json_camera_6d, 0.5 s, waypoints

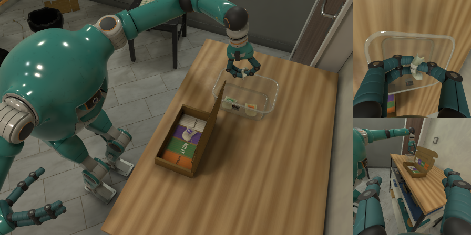R -320 179 658, 77 -48 43, 63 43 -65, 126, tips 0 -75 146, 12 74 147, -12 74 147. L 245 -157 985, 27 63 73, 89 12 -43, 1, tips 0 14 129, 12 -4 131, -12 -3 131. Base. Camera 818, 1 -58 -82
{"right": {"position": [-0.320, 0.179, 0.658], "rotation": [-0.123, -0.766, -0.631, 0.628, 0.432, -0.647], "gripper": 0.126, "thumb": [0.000, -0.075, 0.146], "index": [0.012, 0.074, 0.147], "middle": [-0.012, 0.074, 0.147]}, "left": {"position": [0.245, -0.157, 0.985], "rotation": [0.357, -0.771, 0.527, 0.894, 0.119, -0.433], "gripper": 0.001, "thumb": [0.000, 0.014, 0.129], "index": [0.012, -0.004, 0.131], "middle": [-0.012, -0.003, 0.131]}, "base": [0.000, 0.000, 0.000]}

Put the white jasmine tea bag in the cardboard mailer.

{"right": {"position": [-0.320, 0.179, 0.659], "rotation": [-0.123, -0.766, -0.631, 0.628, 0.432, -0.647], "gripper": 0.126, "thumb": [0.000, -0.075, 0.146], "index": [0.012, 0.074, 0.147], "middle": [-0.012, 0.074, 0.147]}, "left": {"position": [0.205, -0.175, 0.949], "rotation": [0.357, -0.772, 0.526, 0.894, 0.119, -0.433], "gripper": 0.000, "thumb": [0.000, 0.009, 0.127], "index": [0.012, 0.001, 0.128], "middle": [-0.012, 0.003, 0.128]}, "base": [0.000, 0.000, 0.000]}
